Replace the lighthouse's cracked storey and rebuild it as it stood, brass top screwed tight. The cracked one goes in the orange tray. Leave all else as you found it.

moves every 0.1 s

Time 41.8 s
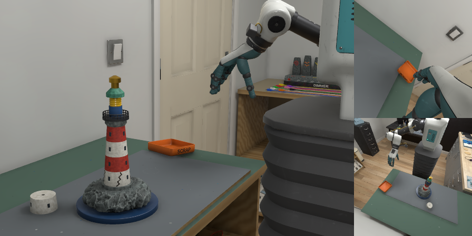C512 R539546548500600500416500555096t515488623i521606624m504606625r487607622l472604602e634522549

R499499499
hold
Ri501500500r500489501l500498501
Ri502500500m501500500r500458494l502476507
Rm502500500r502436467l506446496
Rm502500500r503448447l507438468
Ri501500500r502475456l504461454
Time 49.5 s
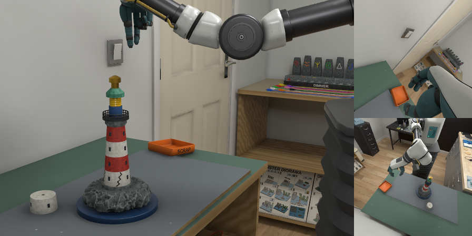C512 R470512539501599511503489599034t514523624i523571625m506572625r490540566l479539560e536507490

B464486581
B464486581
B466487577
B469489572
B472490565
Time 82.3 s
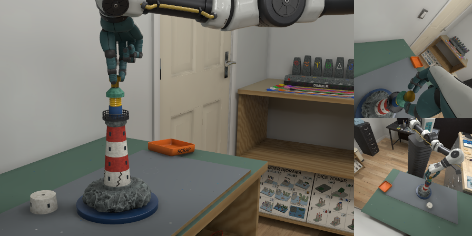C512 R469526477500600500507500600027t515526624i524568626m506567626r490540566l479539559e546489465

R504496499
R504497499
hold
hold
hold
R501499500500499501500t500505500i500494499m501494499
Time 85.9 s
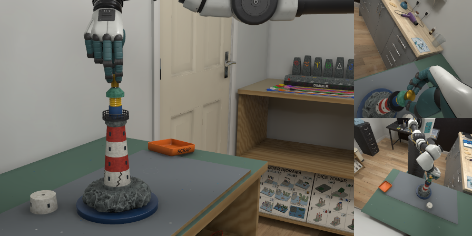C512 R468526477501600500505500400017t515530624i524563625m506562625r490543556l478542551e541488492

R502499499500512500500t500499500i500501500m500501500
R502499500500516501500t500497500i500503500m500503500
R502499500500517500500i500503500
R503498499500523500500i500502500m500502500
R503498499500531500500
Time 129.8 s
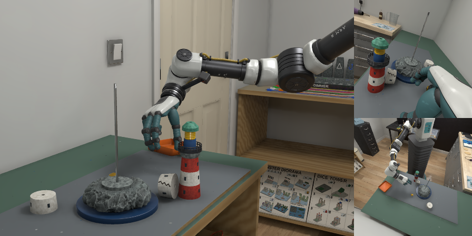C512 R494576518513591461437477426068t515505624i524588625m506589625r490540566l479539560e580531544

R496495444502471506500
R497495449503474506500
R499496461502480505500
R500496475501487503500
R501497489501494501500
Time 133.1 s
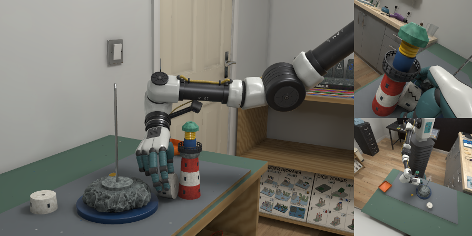C512 R495590490519594471476475406068t515505624i524588625m506589625r490540566l479539560e567538518

hold
Rt500506500i500495500m500495500
Rt500505500i500495500m500495500
Rt500504500i500495500m500495500
Rt500504500i500495500m500495500
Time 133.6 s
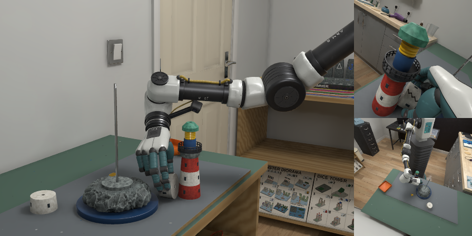C512 R495590490519594471476475406054t515512624i524581625m506581625r490540566l479539560e567538518

Rt500499500i499500500m500495500
Rm500495500
Rt500503500i499498500m500499500
Rt501514499i500493500m500496499r500500498l500500498
Rt502522497i500490499m500492498r500500497
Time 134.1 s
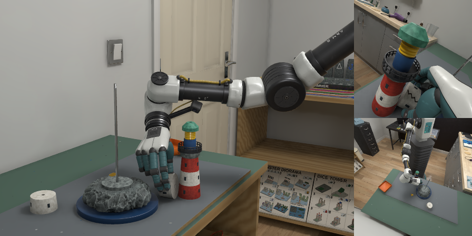C512 R495590490519594470476475406051t515512624i523580626m506578626r490540566l479539559e567538518

Rt502523496i499489498m500490497l501500497
Rt502523496i499487498m500488497r500500497
Rr500500497l501500498
Rl500500498
Rr500500497l500500498
hold
Rr500500497l500501498
hold
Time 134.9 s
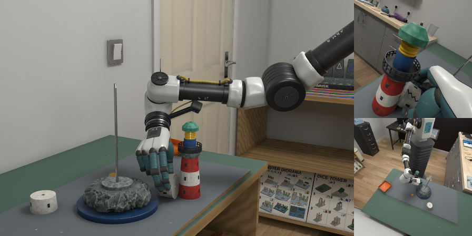C512 R495590490519594470476475406049t515514624i524579625m507577625r490540559l479540554e567538518

hold
R500495500m499489497r500501498l500501498
R498490501
R495481504
R493472507501501500500r499501499
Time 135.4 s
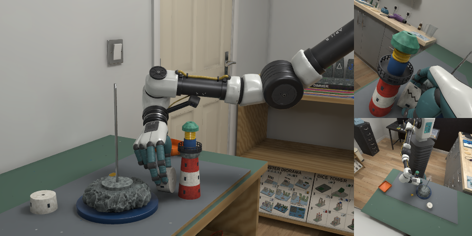C512 R494585492519594471476475406049t515514624i524579625m506577625r490541557l478541551e566536518

R492465512503503501500
R491461518506507502500
R494463527511513504500r500502499
R497467536516519505500
R501475543518522506500
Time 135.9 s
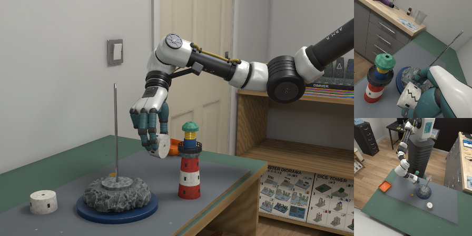C512 R489568506509599486456491411049t515514624i524579625m506577625r490543556l478541551e571535530

R503482548519524507500
R506490550519524508500
R507496550520523508500
R508501549520523507500
R509505550520523507500
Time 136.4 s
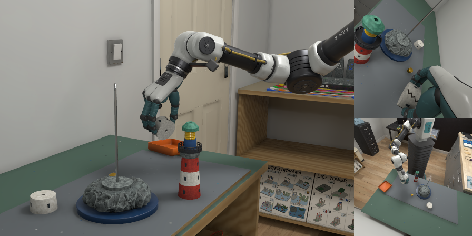C512 R492566534497598521422510438049t515514624i524579625m506577625r490543556l478541551e587532549

R510507550520523507500
R510509550520523507500
R510511549520523507500
R511514550520524507500
R511516550520524507500
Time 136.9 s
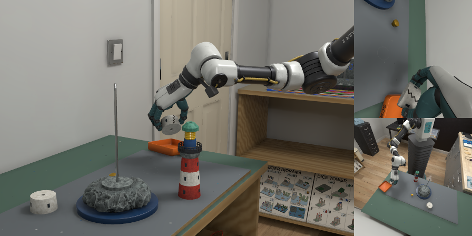C512 R497572562501585553403513480049t515514624i524579625m506577625r490543556l478541551e598533554

R511517549520524507500
R510516546520523506500
R509513541517520505500
R507510530513515504500
R504506518509509502500
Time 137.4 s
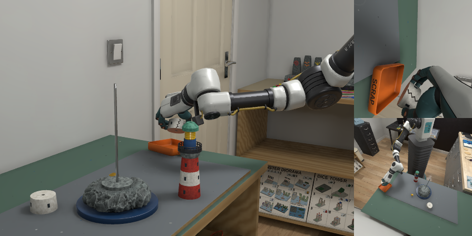C512 R501578583515567572401504516049t515514624i524579625m506577625r490543556l478541551e598542545

R503503508505505501500
hold
hold
hold
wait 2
R500498499
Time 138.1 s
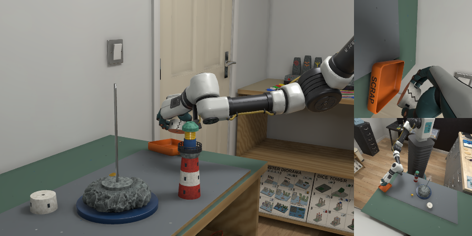C512 R502579585516565574402503519049t515514624i524579625m506577625r490543556l478541551e598543543

R500499499
hold
hold
hold
R498505501501499500500
R497513502
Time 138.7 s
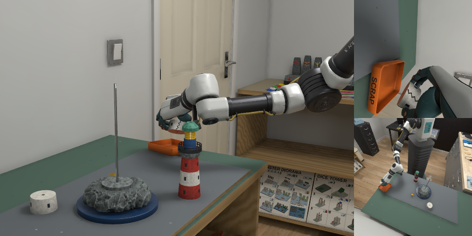C512 R501580585516565574402503519049t515514624i524579625m506577625r490543556l478541551e597544542

R497521501500499500500
R498522500
R500518500
R501511500
R501504499
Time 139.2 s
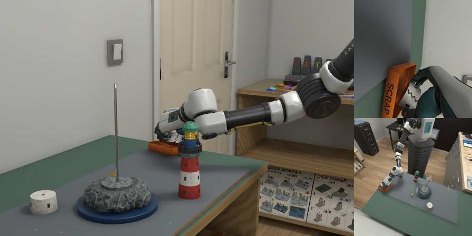C512 R500590586516565574402503518049t515514624i524579625m506577625r490543556l478541551e595547538

hold
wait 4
R501497500
hold
hold
hold
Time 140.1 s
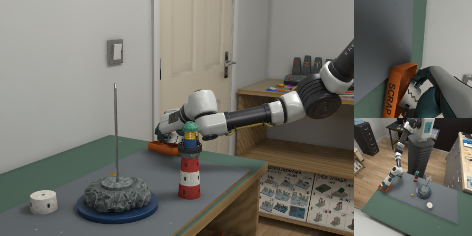C512 R500590586515565574402503518049t515514624i524579625m506577625r490543556l478541551e596547538

R500499497t500518497i499490499m500491498
R500501495t500514498i499492499m500493498
R500502495t500511499i499493500m500494499
R500501496t500510499i499494499m500495499
R499501496t500509499i499495499m500496499
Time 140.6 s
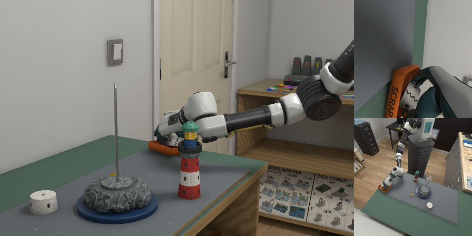C512 R500592585515565574402503518050t514513624i523579625m507577625r490543556l478541551e595547536

R500502496t500508499i500496499r500500501
Rt501508500m500497500l500500501
R501500499t501507500i500497500r500499502
Rr500499502l501499502
hold
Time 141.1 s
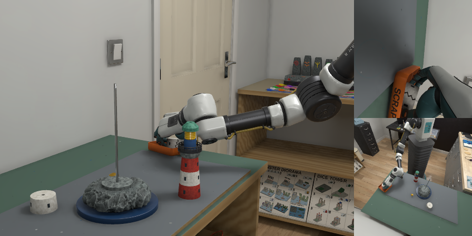C512 R500593584515565574402503518051t514513624i523579625m507578626r490542558l478541553e595548535

Rt501505500i500498500m500498500
Rt500502500i500499500m500499500l500501499
Rt500499500i500501500m500501500r500500499
Rt500497500i500503500m500503500
Rt500495500i500505500m500505500
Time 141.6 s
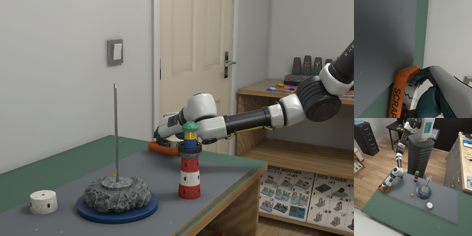C512 R500593584516565574402503518055t514511625i523581625m507580626r490542558l478541552e595548535

Rt500488500i500512500m500514500r500500502l500498502
Rt500491500l500499503
Rr500499506l500500504
Rt501499500m500502499l500500503
Rr500499505l500500503
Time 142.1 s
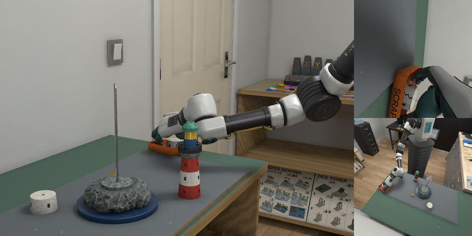C512 R500592584516565574402503518076t515501625i523592625m507592625r490541563l478540557e595548535

Rr500499503
Rr500500502
Rr500500501l501500501
Rl501499502
R500497499l501499501
R500491498
R500482497
R499470495499499500500
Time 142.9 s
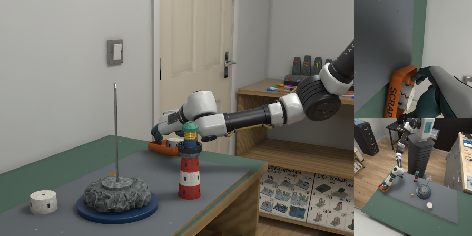C512 R499589584515565574402503518076t515501625i523592625m507592625r490540566l479539559e595547536

R497463491496499500500
R490462479487498501500
R483469466478497502500
R477478456472496502500
R474487451469496501500
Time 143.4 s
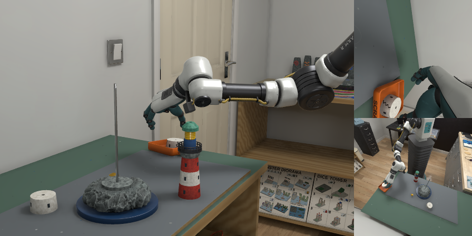C512 R493575570511583554401505512076t515501625i523592625m507592625r490540566l479539559e591541542

R473493449469496501500
R473497450469496502500
R473500449468496502500
R472502449468496503500
R473504450469496503500
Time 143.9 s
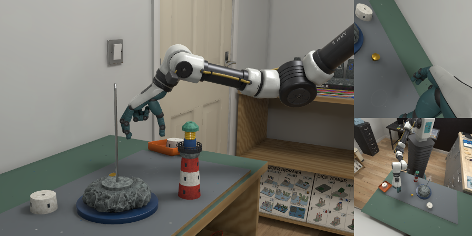C512 R478575542506600501400506501076t515501625i523592625m507592625r490540566l479539559e578538535

R473506451469496502500
R474507453470496502500
R477507457473496502500
R483505468480497502500
R490502479488499502500
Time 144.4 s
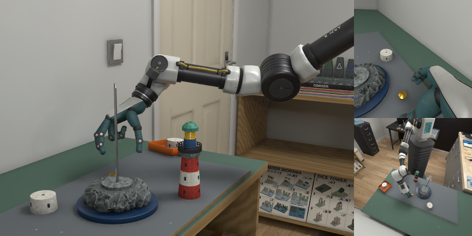C512 R465578518505589455400501492076t515501625i523592625m507592625r490540566l479539559e565532525

R497500490494500501500
R501499497
hold
hold
hold
hold
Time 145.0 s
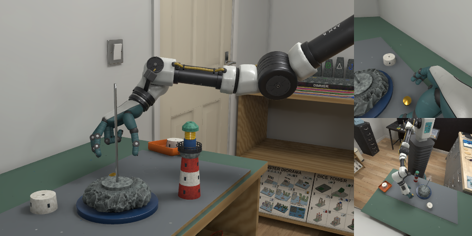C512 R463579515504587450400500492076t515501625i523592625m507592625r490540566l479539559e564531523

R502498499
R503499499
hold
hold
hold
B501497504
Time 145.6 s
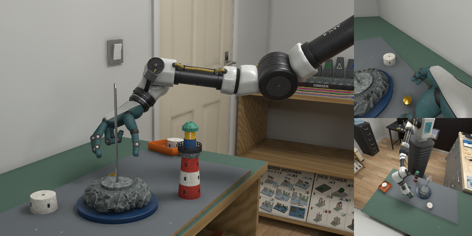C512 R464579515504587450400500492076t515501625i523592625m507592625r490540566l479539559e564532523

B503489515
B506476530
B510465544
B513456556
B515450564
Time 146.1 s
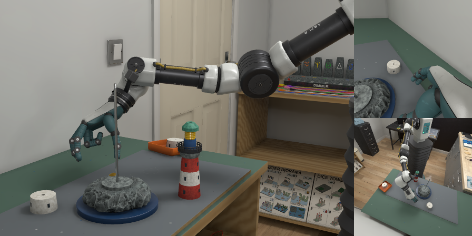C512 R450578505510587451402500480076t515501625i523592625m507592625r490540566l479539559e548531525

B515449566
B515450564
B513456557
B510465546
B507475533
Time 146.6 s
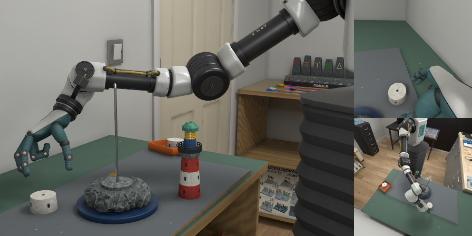C512 R427579484521587454409500459076t515501625i523592625m507592625r490540566l479539559e520532524

B504488516
hold
hold
hold
hold
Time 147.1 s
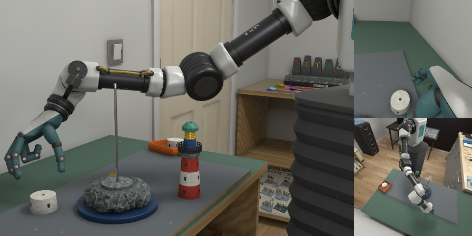C512 R426578480521587455410500457076t515501625i523592625m507592625r490540566l479539559e516532524

hold
hold
hold
hold
hold
